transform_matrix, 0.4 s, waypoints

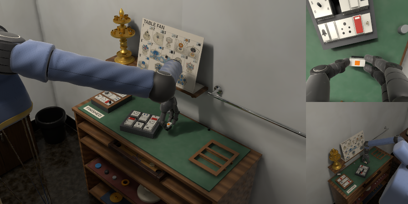R 794 -401 70, 2 1 -100, 100 5 2, 38, tips 0 -31 176, 15 30 178, -15 30 178. Base. Camera -388 -1335 1238, 62 55 -56, 66 -75 -1
matrix: -0.046 0.999 0.023 0.794 0.999 0.046 0.005 -0.401 0.004 0.023 -1.000 0.070; gripper: 0.038; thumb: 0.000 -0.031 0.176; index: 0.015 0.030 0.178; middle: -0.015 0.030 0.178
base: 0.000 0.000 0.000

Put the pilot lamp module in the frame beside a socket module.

matrix: -0.561 0.828 0.012 0.775 0.828 0.561 0.013 -0.344 0.004 0.017 -1.000 0.114; gripper: 0.023; thumb: 0.000 -0.014 0.171; index: 0.015 0.018 0.175; middle: -0.015 0.016 0.174
